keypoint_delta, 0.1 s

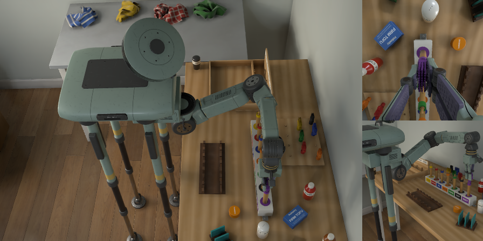R 241 1490 875, 2 100 -1, -100 2 4, 13. Base. Camera 1680, -5 77 63, 100 7 0

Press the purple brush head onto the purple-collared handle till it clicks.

R501509500493500501505500500 B500500500
